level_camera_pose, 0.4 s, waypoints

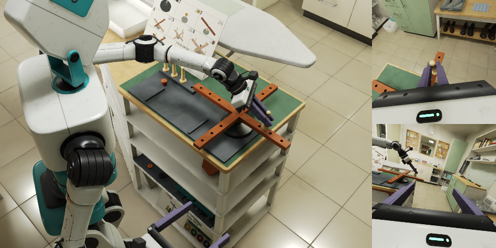R 49 912 506, 75 7 65, 66 -12 -74, 128. L 290 996 951, 66 72 -22, -32 0 -95, 15. Base. Camera 1143, 0 73 69, 100 0 0
R512728377575507565566488426128 L572749488566572478468500405015 B500500500

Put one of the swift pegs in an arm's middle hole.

L577749486566572478468500405000
